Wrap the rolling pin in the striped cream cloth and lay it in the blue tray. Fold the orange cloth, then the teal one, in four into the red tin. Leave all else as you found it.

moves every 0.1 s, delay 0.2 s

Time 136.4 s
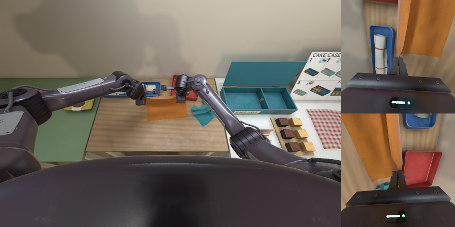C561 R512667366500596528496472596002e561610281 L460668364500589546505546411002e399576294 E500562

R507517474483496498500 L507518474506497498500
R507516475483497499500 L507517477505497498500
R506515477483497499500 L507516479504497498500
R504516484487497499500 L506514481504498499500
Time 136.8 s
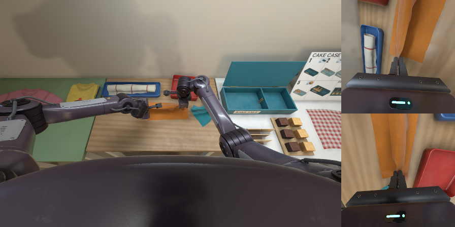C561 R515675356501600502489498599002e552610282 L463676353500584554512554416002e397581290 E500562

R503517494492498499500 L504514483504499499500
R501518503497499500500 L503511487
R500516510501499501500 L503508491501500500500
R501509508 L502504495501500500500
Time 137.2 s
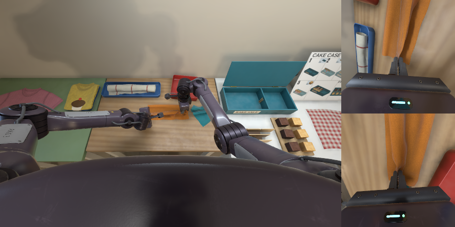C561 R515683353502599488486512598002e549605287 L464683346500581558514557419002e397583289 E500562

hold
hold
hold
hold
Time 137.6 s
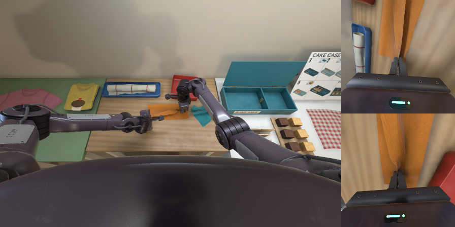C561 R515686355501599489485511598002e550604289 L465684345500581559514558420002e398584289 E500562

hold
L500500500
L501500500
L501500500
hold
